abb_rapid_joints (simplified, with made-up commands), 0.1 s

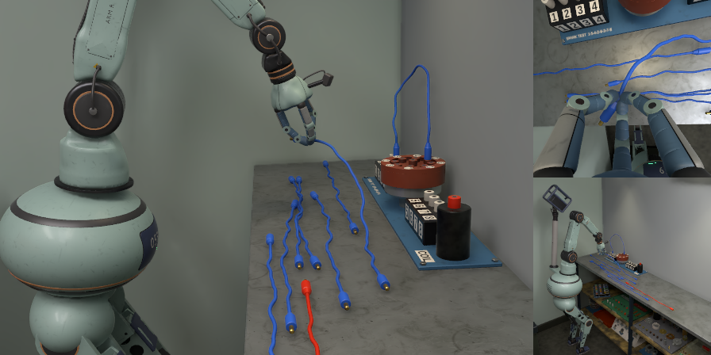R joints -10 4 126 5 22 134, 425 90 161, 33 11 -94, -57 -77 -29, 1, tips 0 -15 146, 5 2 147, -4 2 147. Torso joints 276. Base. Camera 331 -1282 432, 0 97 -25, 100 -1 -5
MoveAbsJ [-10.0,4.3,126.2,4.8,21.9,133.7], v10, fine, tool0;
g_MoveTo 0.6;
Set_thumb [0.0,-14.6,146.4];
Set_index [5.0,1.9,147.1];
Set_middle [-4.2,2.5,147.0];
Set_torso [275.9];
Set_base [0.0,0.0,0.0];

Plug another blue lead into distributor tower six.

MoveAbsJ [-8.2,4.7,129.1,3.5,5.6,125.4], v300, fine, tool0;
g_MoveTo 51.4;
Set_thumb [0.0,19.9,121.0];
Set_index [-35.8,-20.1,100.4];
Set_middle [34.8,-20.2,100.8];
